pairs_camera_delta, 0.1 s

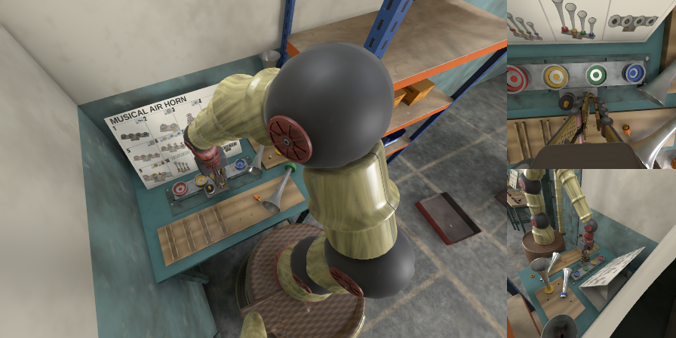R -122 45 797, 7 47 88, 89 -42 15, 10. Camera 774, 0 -51 -86

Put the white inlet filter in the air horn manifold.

position x=+0 y=+1 z=+1 grip=-1
